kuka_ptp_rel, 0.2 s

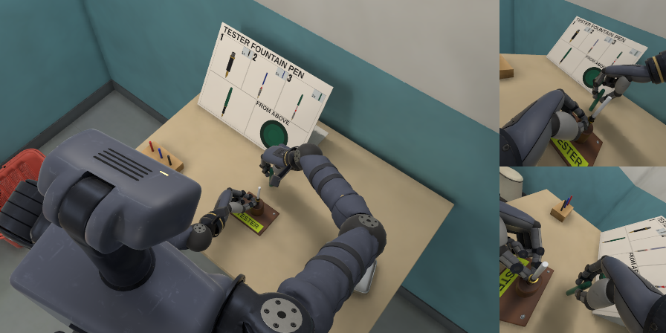R joints 63 16 -93 58 97 -36 -40, 587 3 74, 0 0 -100, 34 94 0, 7, tips 15 38 124, 24 58 125, 6 62 125, -10 43 57, -22 41 51. L joints 12 22 -66 92 -50 -53 159, 484 16 65, 58 -64 -50, -74 -67 0, 0, tips 14 -44 122, 16 -53 125, 7 -44 69, -10 -41 62, -21 -40 56. Torso joints 861. Base. Camera -85 -262 1274, 47 24 -85, 45 -89 0

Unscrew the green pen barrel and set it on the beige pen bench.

R: PTP_REL {A1 -0.55, A2 -0.40, A3 0.38, A4 -1.03, A5 0.31, A6 0.00, A7 -1.06}
R: GRIP(0.0)
R: SET_index({index_x 0.4, index_y 1.7, index_z -0.5})
R: SET_ring({ring_x 0.0, ring_y -1.0, ring_z 1.2})
R: SET_little({little_x 0.3, little_y -0.4, little_z 1.8})
L: SET_thumb({thumb_x -0.1, thumb_y 4.0, thumb_z 1.0})
L: SET_index({index_x -0.1, index_y -4.2, index_z 1.8})
L: SET_ring({ring_x 0.0, ring_y 0.8, ring_z 1.7})
